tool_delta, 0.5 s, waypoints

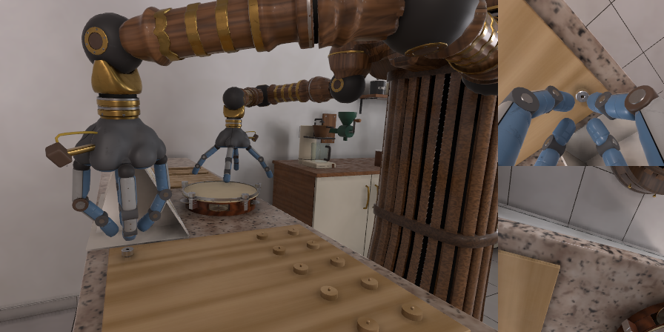R -55 212 1061, 0 100 -4, -7 -4 -100, 195, tips 0 -137 159, 138 0 162, 0 139 161, -138 0 162. L -199 182 475, -1 99 12, -89 4 -45, 27, tips 0 24 178, 24 0 179, 0 -23 178, -24 0 179. Base. Camera 1121, 1 16 99, 100 -3 0

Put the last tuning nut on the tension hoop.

R501499503504500500500t500499500i500500500m500494504r499500500 L500502510500499500501t500500500i500500500m500500500r500500500 B500500500
